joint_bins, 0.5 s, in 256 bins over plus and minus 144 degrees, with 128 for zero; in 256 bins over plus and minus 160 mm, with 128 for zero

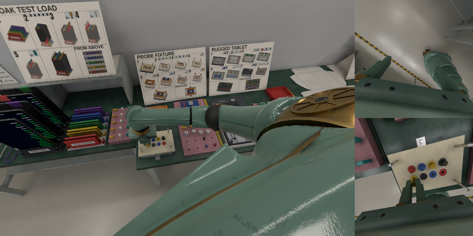R joints 41 21 -61 83 75 -105 112, 435 -123 54, 0 0 -100, -48 -87 0, 10. L joints -1 104 -19 116 113 -74 44, 322 471 254, 0 0 -100, 0 -100 0, 110. Torso joints 425. Base. Head -38 53. Camera 97 -45 679, 47 -37 -80, -62 -79 0

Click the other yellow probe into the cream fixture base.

128 128 128 127 127 129 127 1 128 128 128 128 128 128 128 255 128 128 128 128 128 128
